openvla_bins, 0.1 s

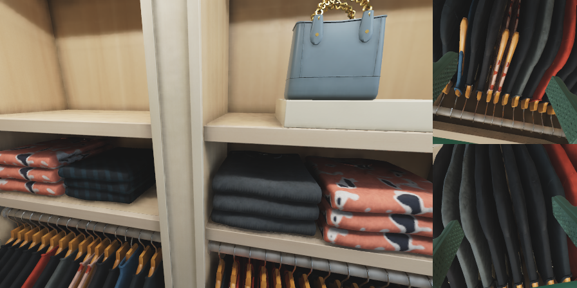R 281 484 198, 6 81 59, -99 -4 16, 104. L -463 406 261, 14 56 82, -98 -5 20, 104. Base. Head 10 14. Camera 1898, 0 -97 -25

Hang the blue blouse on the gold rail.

128 128 128 128 128 128 255 128 128 128 128 128 128 254 127 110 127 128 128
